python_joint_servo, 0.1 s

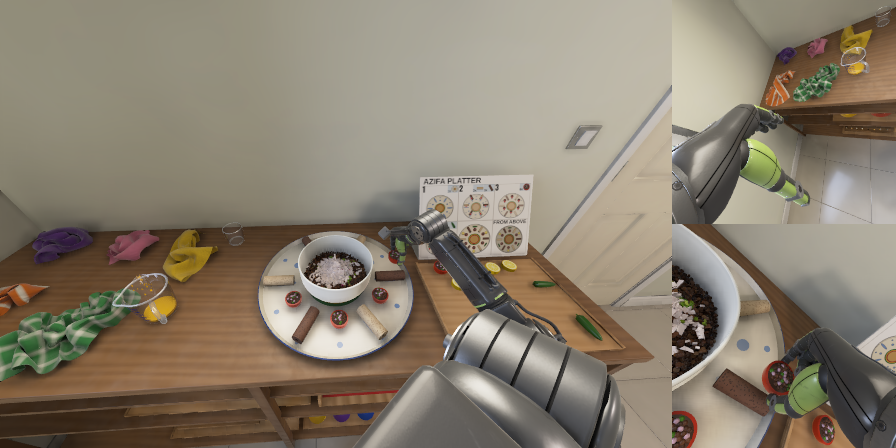R joints -15 46 34 112 36 -81 25, 362 -544 90, -1 -1 -100, 84 -55 -1, 30, tips 15 13 124, 15 73 126, 7 44 69, -10 41 61, -21 40 55. L joints 49 112 -5 108 113 -90 15, 291 439 469, 0 0 -100, -100 0 0, 96, tips 15 12 123, 21 -106 124, 4 -106 125, -13 -107 122, -28 -104 102. Torso joints 461. Base. Head -40 37. Camera 86 -56 614, 61 -51 -60, -64 -77 0
right.servo_j([-0.267, 0.797, 0.595, 1.952, 0.621, -1.415, 0.428])
right.gripper.move(0.030)
right.move_thumb(0.015, 0.013, 0.124)
right.move_index(0.015, 0.073, 0.126)
right.move_middle(0.007, 0.044, 0.069)
right.move_ring(-0.010, 0.041, 0.061)
right.move_little(-0.021, 0.040, 0.055)
left.servo_j([0.855, 1.963, -0.084, 1.891, 1.979, -1.577, 0.264])
left.gripper.move(0.096)
left.move_thumb(0.015, 0.012, 0.123)
left.move_index(0.021, -0.106, 0.124)
left.move_middle(0.004, -0.106, 0.125)
left.move_ring(-0.013, -0.107, 0.122)
left.move_little(-0.028, -0.104, 0.102)
torso.move(0.461)
base.move(0.000, 0.000, 0.000)
head.move(-0.697, 0.649)

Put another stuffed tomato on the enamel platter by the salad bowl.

right.servo_j([-0.118, 0.840, 0.405, 1.841, 0.645, -1.329, 0.378])
right.gripper.move(0.015)
right.move_thumb(0.015, 0.018, 0.124)
right.move_index(0.015, 0.068, 0.125)
right.move_ring(-0.010, 0.042, 0.061)
